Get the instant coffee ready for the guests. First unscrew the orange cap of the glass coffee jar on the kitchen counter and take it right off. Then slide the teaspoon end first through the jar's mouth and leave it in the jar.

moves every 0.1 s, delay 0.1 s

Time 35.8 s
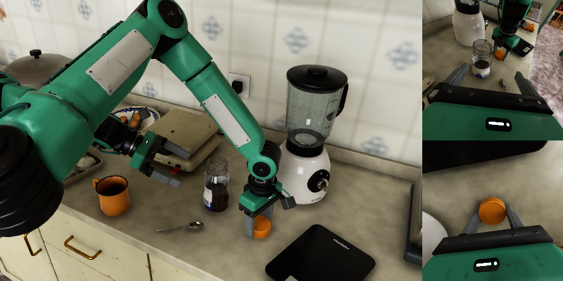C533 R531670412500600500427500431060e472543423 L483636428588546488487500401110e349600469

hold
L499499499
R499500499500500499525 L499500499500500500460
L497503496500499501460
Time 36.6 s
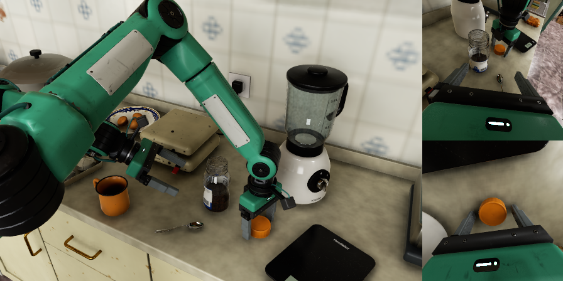C533 R531671412501600500427500431085e472543423 L480641423585552493492499400110e349604467

R498491500e490504505 L479533471500491511460
R499485500e484504507 L481533474500490512460
R499479499e486496504 L483532478500491512465
R502473496 L487528485500492510500
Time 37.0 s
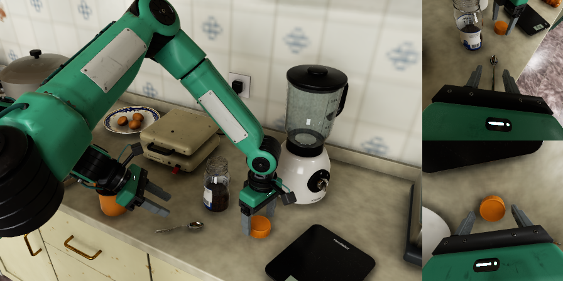C533 R531666412501600500427500431085e469543424 L472655411576565504506498400038e352615461

R505468492 L491522490500493508500
R509467485 L495515496500495506500
R514466481 L497510499500497504500
R518467476
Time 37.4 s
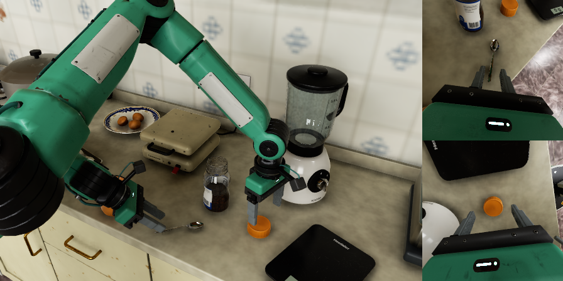C533 R534653407501600500427501431085e467535423 L469664408567573510515500401035e356619456

R520467473 L499500499
R521467471
R521467472
R518471475e516484484
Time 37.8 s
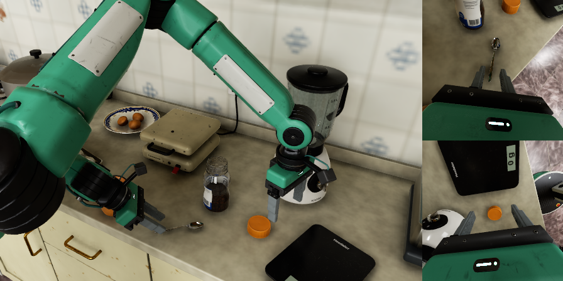C533 R544638396501600500427501431085e472527417 L469665408566574510516500401035e357620456

R514477479e513487486
R510483485e509494492
R505489491e505499496
R502494496e503501499
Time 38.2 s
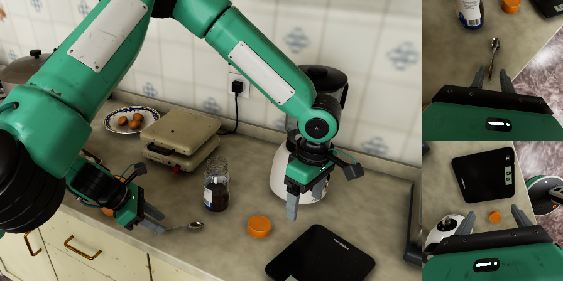C533 R550630388501600500428501431085e477520411 L469665408566574510516500401035e357619456

Re501503501
hold
hold
L499499499
L499501498501501501500
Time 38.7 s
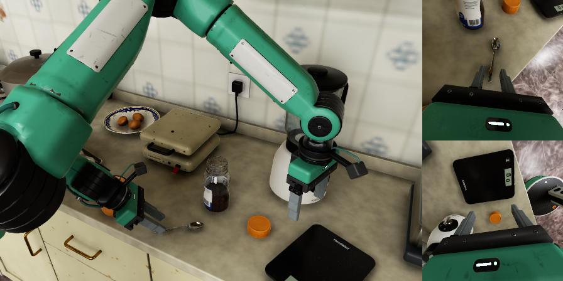C533 R551629388501600500428501431085e478520410 L469665408566574510516500401035e357620456

L499504498
L499504498500501500500
L499504499
L498505500
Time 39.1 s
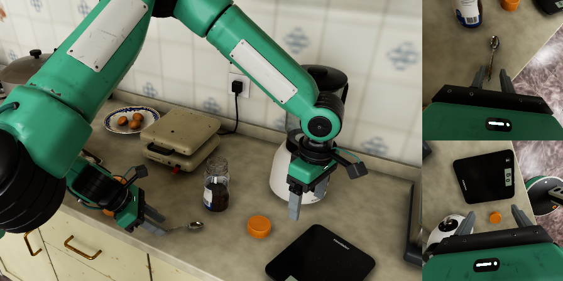C533 R551629388501600500428501431085e478520410 L469667407566574510514500401035e357620456

L498505500
L499505499
L499505499
L499504499
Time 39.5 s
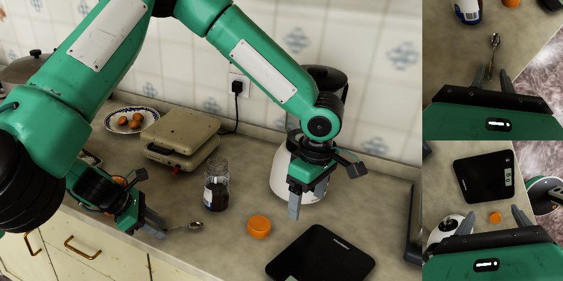C533 R551629388501600500428501431085e478520410 L469670407566575510514500401035e357621455

L498504500
L499499499
hold
hold
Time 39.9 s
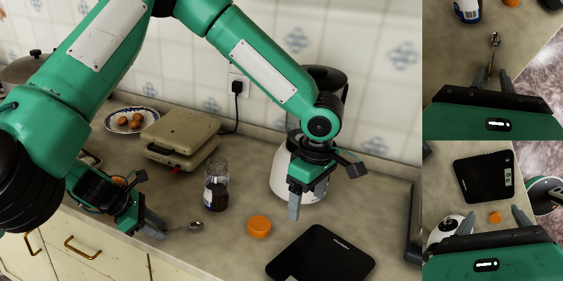C533 R551629388501600500428501431085e478520410 L469670407566574510514500401035e357621455

L498499500
hold
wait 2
L499498500500500500465
hold
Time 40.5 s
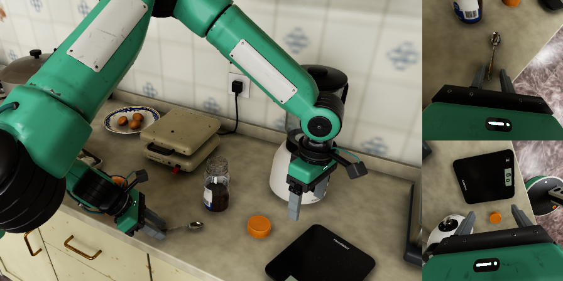C533 R551629388501600500428501431085e478520410 L469670407566574510514500401035e357621455

hold
hold
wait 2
L499496499
L499491499
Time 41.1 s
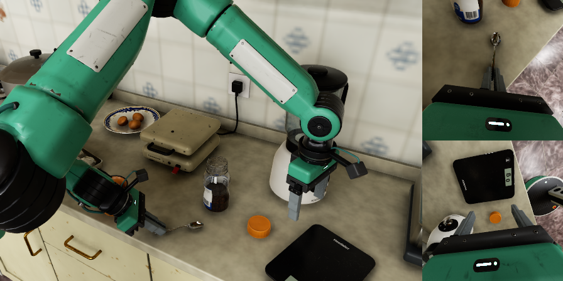C533 R551629388501600500428501431085e478520410 L469670407566575510514500401007e357621455

L498485499499498500500
L498479499497496501500
L499474499494494502500
L498471499492491502500
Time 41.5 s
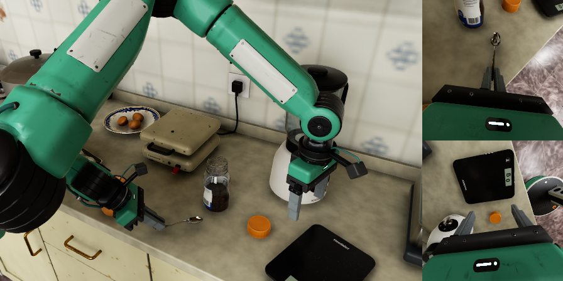C533 R551629388501600500428501431085e478520410 L469664407565575510517498402007e358619456

L498469499490489502500
L498469499488487503500e505499498
L498470499488487503500e506501496
L498469499488486503500
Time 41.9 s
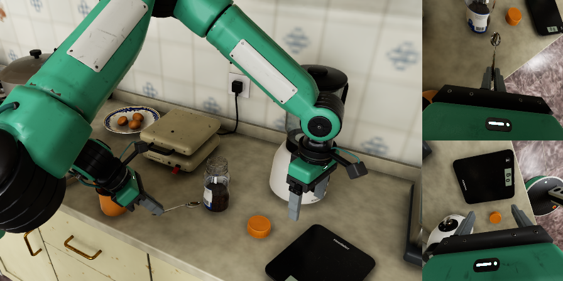C533 R551629388501600500428501431085e478520410 L469651407560579508533484407007e360616456

L498469499489487503500
L498469498488487503500
L498470498488487503500
L498469498488487503500e510499494
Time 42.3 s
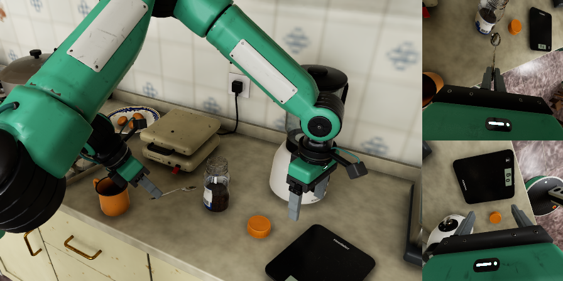C533 R551629388501600500428501431085e478520410 L468638407555583505553470420007e364615455

L498469499488487503500e511500493
L498470498488486503500
L498469498488486503500
L498469498489487503500
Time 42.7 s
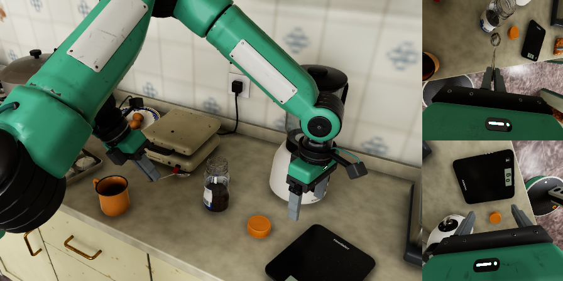C533 R551629388501600500428501431085e478520410 L468624407550587500569460440007e369614453

L498469498489487503500e510483503
L498469499488487502500e506471511
L499468499488487502500e505470511
L499471499488487503500e506472508
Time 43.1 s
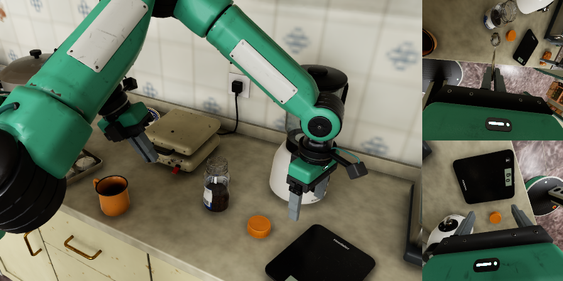C533 R551629388501600500428501431085e477520410 L468611406547588494581455463007e373606454

L503475501487487503500e505477506
L507481504488487503500e505488501
L511490507488486503500e506499496
L515496510488486503500e506502495
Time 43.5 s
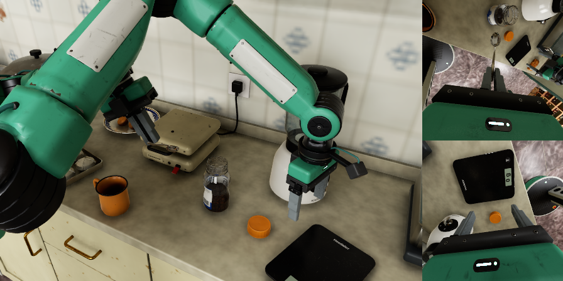C533 R551629388501600500428501431085e478520410 L470600407544589486588454489007e376596456

L518500512488487502500e503494500
L519501513488487502500e503491501
L518501513488487503500
L519501513488487503500
